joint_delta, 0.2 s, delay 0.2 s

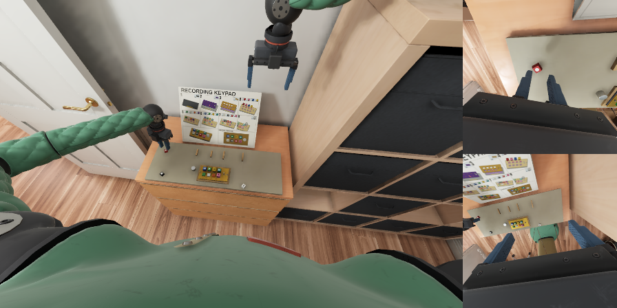R joints 127 30 -126 120 113 -63 74, 637 -60 461, 0 0 -100, 0 -100 0, 110. L joints 40 62 -64 107 66 -84 25, 624 415 63, -13 3 -99, -29 -96 1, 31. Torso joints 839. Camera 134 11 804, 54 5 -84, 10 -100 0

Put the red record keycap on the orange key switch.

L495497498486492510488500
